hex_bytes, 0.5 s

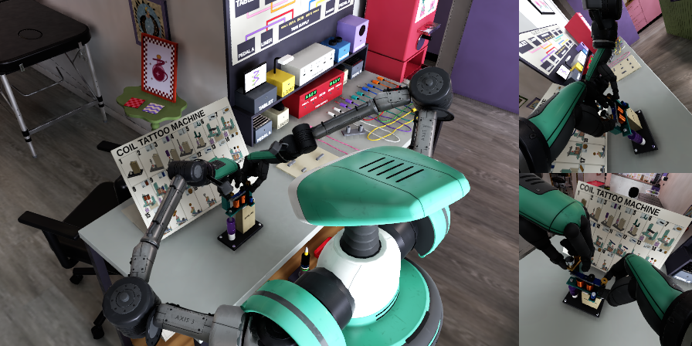R -30 889 991, -30 90 -31, -76 -4 64, 2, tips 14 35 124, 16 60 126, 7 45 63, -10 43 56, -22 42 51. L -74 856 940, 15 97 21, -55 25 -80, 15, tips 15 -25 125, 15 -66 126, 7 -44 74, -10 -40 66, -21 -39 60. Base. Camera 1950, 0 65 76, 100 0 0

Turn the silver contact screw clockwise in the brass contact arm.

8247F6811800800800FFF8008008008008008008008008008008008008008008008037FD7F8800800800FEA80B7DE7FD800800800800800800800800800800800800800800800
